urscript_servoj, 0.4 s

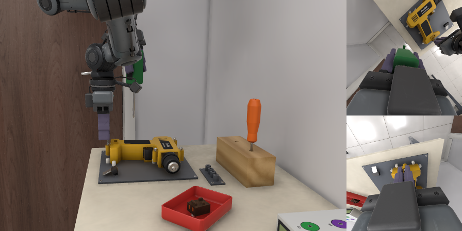R joints 15 17 -90 93 -50 -70 -41, 100 3 70, 0 0 -100, 1 100 0, 8. L joints -34 38 -11 138 -60 -58 48, 197 172 240, 20 -26 -95, -76 -65 1, 46. Torso joints 702. Base. Camera 126 -878 297, 18 96 -19, 98 -18 2
servoj([0.2696, 0.2908, -1.5702, 1.6287, -0.8792, -1.2180, -0.7129]) # right
rq_move(234) # right
servoj([-0.5908, 0.6550, -0.1991, 2.4005, -1.0544, -1.0091, 0.8351]) # left
rq_move(130) # left
set_torso([0.702])
set_base([0.000, 0.000, 0.0000])

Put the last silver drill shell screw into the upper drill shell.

servoj([0.2749, 0.2876, -1.5798, 1.6208, -0.8664, -1.2114, -0.7169]) # right
rq_move(255) # right
servoj([-0.5907, 0.6564, -0.1979, 2.4028, -1.0579, -1.0084, 0.8396]) # left
rq_move(155) # left
